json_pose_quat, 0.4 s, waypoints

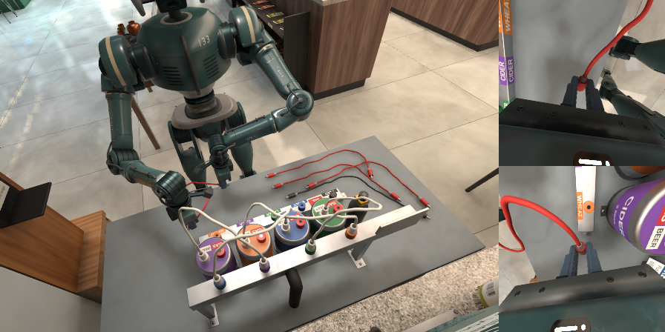R 494 -146 151, 0 -3 -100, 98 22 0, 16. L 320 -14 76, 0 -11 -99, -100 -6 0, 16. Base. Camera 929 -5 868, -63 11 -76, 29 95 -10
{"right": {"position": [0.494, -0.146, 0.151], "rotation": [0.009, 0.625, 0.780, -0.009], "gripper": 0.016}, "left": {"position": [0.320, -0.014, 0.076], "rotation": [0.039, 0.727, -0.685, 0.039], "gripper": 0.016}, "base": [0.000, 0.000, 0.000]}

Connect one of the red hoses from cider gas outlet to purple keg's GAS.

{"right": {"position": [0.513, -0.119, 0.190], "rotation": [-0.070, 0.785, 0.609, 0.092], "gripper": 0.000}, "left": {"position": [0.375, -0.003, 0.090], "rotation": [0.128, 0.792, -0.570, 0.175], "gripper": 0.000}}
